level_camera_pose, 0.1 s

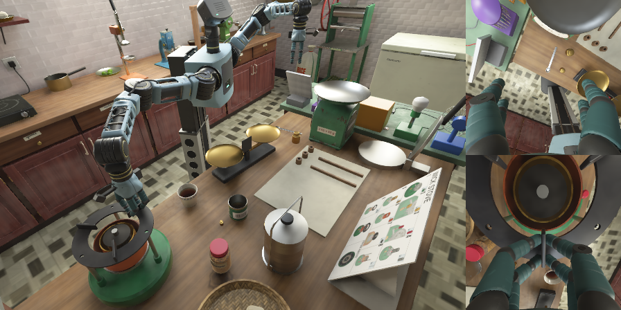R -333 586 510, -1 100 -2, -82 0 57, 0, tips 19 -8 130, 19 8 130, -19 8 130, -19 -8 130. L 307 396 1317, 0 100 0, -24 0 -97, 112, tips 19 66 131, 19 -66 131, -19 -66 131, -19 66 131. Base. Camera 815, -3 61 79, 100 5 0
R417646377499600498418500557000t500500500i500500500m500500500r500500500 L577599579500600500476500403112t500500500i500500500m500500500r500500500 B500500500

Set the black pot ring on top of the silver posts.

R417648377499600498418500557000t500523486i500466474m500466475r500534476
